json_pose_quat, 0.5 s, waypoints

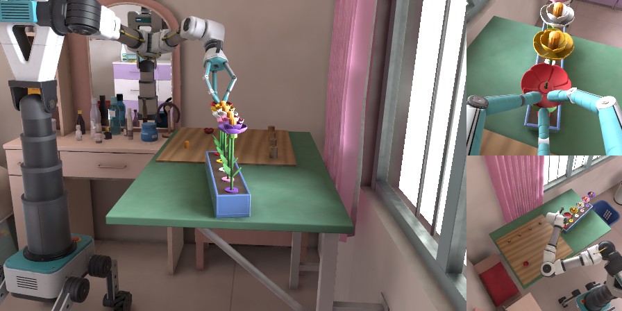R 34 -676 1013, -62 -28 -73, -8 95 -29, 13, tips 0 -11 199, 10 6 200, -14 7 199. Base. Camera -1352 -1036 1253, 94 21 -28, 23 -97 2
{"arm": {"position": [0.034, -0.676, 1.013], "rotation": [0.333, -0.014, -0.930, 0.153], "gripper": 0.013, "thumb": [0.000, -0.011, 0.199], "index": [0.010, 0.006, 0.200], "middle": [-0.014, 0.007, 0.199]}, "base": [0.000, 0.000, 0.000]}

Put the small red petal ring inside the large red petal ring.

{"arm": {"position": [0.041, -0.672, 1.019], "gripper": 0.023, "thumb": [0.000, -0.017, 0.200], "index": [0.015, 0.009, 0.200], "middle": [-0.015, 0.009, 0.200]}, "base": [-0.001, 0.000, 0.000]}
